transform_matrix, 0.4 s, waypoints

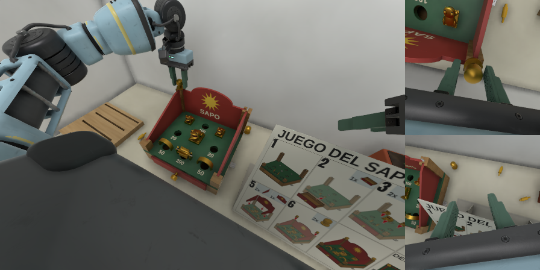R 465 -145 326, 52 24 -82, 43 -90 0, 49. L 574 350 212, 0 0 -100, -3 100 0, 38. Base. Camera 179 36 508, 55 29 -78, 47 -88 0
right matrix: 0.737 0.427 0.524 0.465 0.350 -0.904 0.245 -0.145 0.578 0.003 -0.816 0.326; gripper: 0.049
left matrix: -1.000 -0.030 -0.002 0.574 -0.030 1.000 -0.005 0.350 0.002 -0.005 -1.000 0.212; gripper: 0.038
base: 0.000 0.000 0.000

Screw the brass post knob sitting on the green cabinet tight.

left matrix: -0.633 -0.774 0.003 0.574 -0.774 0.633 -0.003 0.350 0.001 -0.004 -1.000 0.212
